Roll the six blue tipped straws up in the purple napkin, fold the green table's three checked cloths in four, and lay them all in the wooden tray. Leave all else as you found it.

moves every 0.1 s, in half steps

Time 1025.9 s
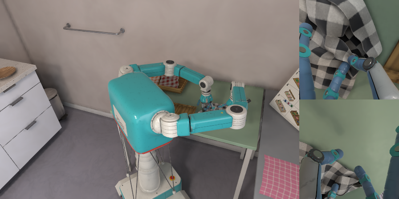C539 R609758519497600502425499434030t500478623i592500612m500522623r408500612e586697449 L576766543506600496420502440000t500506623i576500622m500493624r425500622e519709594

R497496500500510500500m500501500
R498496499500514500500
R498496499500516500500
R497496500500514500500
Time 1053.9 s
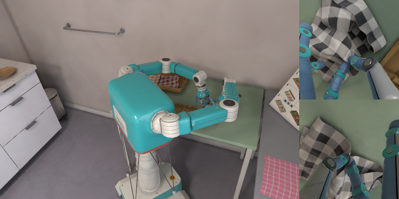C539 R601763538493600504429498430000t500491626i581500620m500503626r425500622e583702467 L574759547520597486433503426000t500506624i576500622m500493624r425500622e513710606

R498514496498500496500
R498512496
R497512498500498497500
R497510498500498497500
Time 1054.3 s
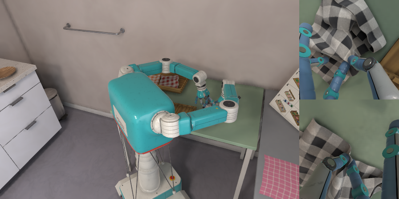C539 R601766538495600503429499430000t500491626i581500620m500503626r425500622e583704467 L574759547520597486433503426000t500506624i576500622m500493624r425500622e513710606

R498508499
R497504500498500499500
R498502499
hold
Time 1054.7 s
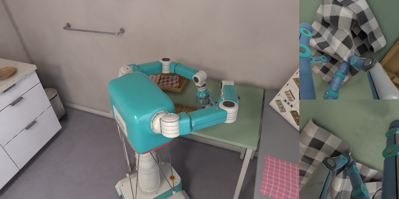C539 R601768538497600502430499429000t500491626i581500620m500503626r425500622e583704467 L574759547520597486433503426000t500506624i576500622m500493624r425500622e513710606

hold
R497494498
R497488498
R497484498
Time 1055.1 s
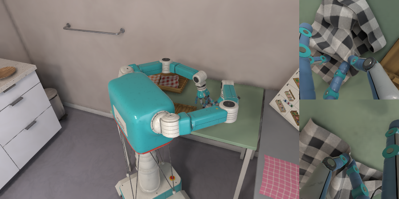C539 R601767537497600502430499429000t500491626i581500620m500503626r425500622e583704467 L574759547520597486433503426000t500506624i576500622m500493624r425500622e513710606

R497482498500502500500
hold
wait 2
Rt500516490m500479488r498500499
Rt500506494i509500494m500493495r491500495
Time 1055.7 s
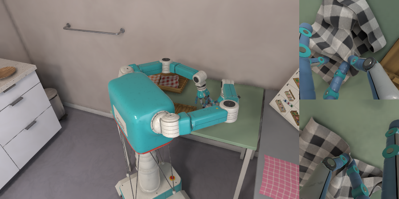C539 R601765537497600502429499430000t500491626i581500620m500503626r425500622e583703466 L574759547520597486433503426000t500506624i576500622m500493624r425500622e513710606

Rt500494497i514500490m500510498r482500489
Rt500490498i512500491m500518497r485500491
Rt500489499i506500495m500519496r490500493
Rt500493500i504500496m500513498r493500495
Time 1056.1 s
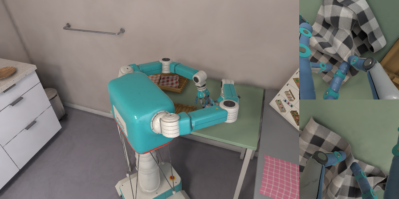C539 R601765537497600502429499430020t500482623i592500612m500515623r408500612e583703466 L574759547520597486433503426000t500506624i576500622m500493624r425500622e513710606

Rt500498500i504500497m500506500
Rm500501501
hold
hold
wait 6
